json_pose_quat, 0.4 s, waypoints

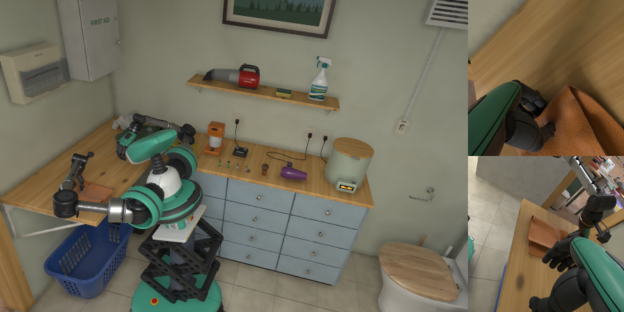R 387 -169 1024, 0 0 -100, 26 96 0, 56, tips 15 12 124, 21 82 125, 4 82 125, -13 83 121, -28 85 110. L 564 47 880, -27 -2 -96, -96 -7 27, 8, tips 16 -39 122, 21 -63 125, 4 -63 125, -13 -60 122, -28 -59 109. Base. Camera -540 1129 2011, 20 -83 -52, -95 -30 10
{"right": {"position": [0.387, -0.169, 1.024], "rotation": [0.001, 0.133, 0.991, 0.000], "gripper": 0.056, "thumb": [0.015, 0.012, 0.124], "index": [0.021, 0.082, 0.125], "middle": [0.004, 0.082, 0.125], "ring": [-0.013, 0.083, 0.121], "little": [-0.028, 0.085, 0.110]}, "left": {"position": [0.564, 0.047, 0.880], "rotation": [0.102, 0.725, -0.675, -0.091], "gripper": 0.008, "thumb": [0.016, -0.039, 0.122], "index": [0.021, -0.063, 0.125], "middle": [0.004, -0.063, 0.125], "ring": [-0.013, -0.060, 0.122], "little": [-0.028, -0.059, 0.109]}, "base": [0.000, 0.000, 0.000]}

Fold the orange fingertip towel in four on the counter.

{"right": {"position": [0.388, -0.169, 1.024], "thumb": [0.015, 0.011, 0.124], "index": [0.021, 0.083, 0.125]}, "left": {"position": [0.557, 0.046, 0.895], "rotation": [0.097, 0.726, -0.676, -0.088], "gripper": 0.000, "thumb": [0.018, -0.061, 0.112], "index": [0.020, -0.047, 0.120], "middle": [0.004, -0.055, 0.122], "ring": [-0.012, -0.058, 0.122]}}
